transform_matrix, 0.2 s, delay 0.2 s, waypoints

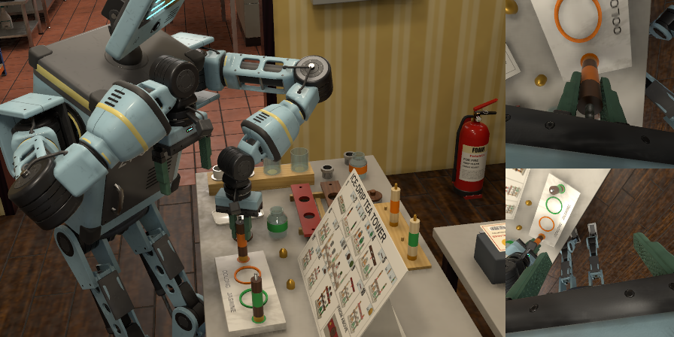R 399 -166 435, 0 0 -100, 0 -100 0, 110. L 307 96 106, 0 0 -100, -94 -34 0, 24. Base. Camera 1208 -954 1055, -55 68 -48, 79 60 -6
right matrix: 1.000 0.003 0.003 0.399 0.003 -1.000 0.002 -0.166 0.003 -0.002 -1.000 0.435; gripper: 0.110
left matrix: 0.342 -0.940 -0.001 0.307 -0.940 -0.342 0.001 0.096 -0.001 0.000 -1.000 0.106; gripper: 0.024
base: 0.000 0.000 0.000

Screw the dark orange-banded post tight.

right matrix: 1.000 0.000 0.000 0.400 0.000 -1.000 0.000 -0.166 0.000 0.000 -1.000 0.435
left matrix: 0.407 -0.913 -0.009 0.308 -0.913 -0.407 -0.002 0.095 -0.001 0.009 -1.000 0.107; gripper: 0.032
base: 0.000 0.001 0.000
